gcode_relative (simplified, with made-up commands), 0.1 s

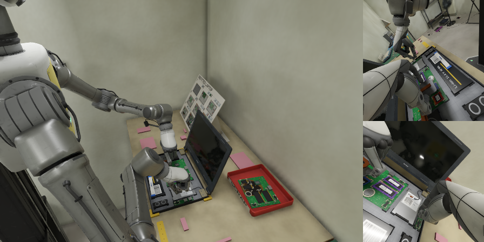R 420 -164 903, 0 0 -100, 97 -22 0, 0, tips 17 42 134, 19 55 135, 6 47 74, -11 44 65. L 465 23 905, 1 1 -100, 25 97 1, 22, tips 15 -25 122, 17 -77 124, 7 -49 68, -11 -46 60. Base. Camera 153 -720 1602, 40 75 -52, 86 -50 -6

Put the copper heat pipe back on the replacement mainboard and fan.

T2 G91 G1 X13.9 Y-1.9 Z-6.0 A0.2 B-0.2 C0.8 S6.8
